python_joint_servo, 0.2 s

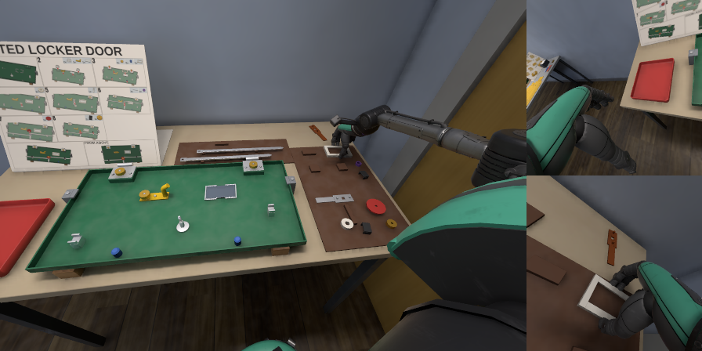R joints 58 75 -68 64 74 -37 24, 525 -627 15, 0 0 -100, 89 -46 0, 55, tips 15 11 124, 24 81 125, 6 81 125, -10 41 58, -21 40 52. L joints 70 106 -49 131 78 -73 51, 398 399 260, 1 -1 -100, -94 -34 -1, 96, tips 15 12 123, 21 -106 124, 4 -106 125, -13 -107 122, -28 -104 102. Torso joints 266. Base. Head -30 40. Camera 118 -42 497, 60 -38 -70, -49 -87 5
right.servo_j([1.015, 1.314, -1.189, 1.123, 1.285, -0.654, 0.417])
right.gripper.move(0.055)
right.move_thumb(0.015, 0.011, 0.124)
right.move_index(0.024, 0.081, 0.125)
right.move_middle(0.006, 0.081, 0.125)
right.move_ring(-0.010, 0.041, 0.058)
right.move_little(-0.021, 0.040, 0.052)
left.servo_j([1.224, 1.846, -0.854, 2.283, 1.355, -1.269, 0.895])
left.gripper.move(0.096)
left.move_thumb(0.015, 0.012, 0.123)
left.move_index(0.021, -0.106, 0.124)
left.move_middle(0.004, -0.106, 0.125)
left.move_ring(-0.013, -0.107, 0.122)
left.move_little(-0.028, -0.104, 0.102)
torso.move(0.266)
base.move(0.000, 0.000, 0.000)
head.move(-0.518, 0.692)

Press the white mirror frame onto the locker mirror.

right.servo_j([1.024, 1.324, -1.181, 1.136, 1.286, -0.676, 0.415])
right.gripper.move(0.040)
right.move_thumb(0.016, 0.022, 0.123)
right.move_index(0.023, 0.076, 0.125)
right.move_middle(0.006, 0.075, 0.124)
right.move_ring(-0.011, 0.042, 0.057)
head.move(-0.517, 0.691)
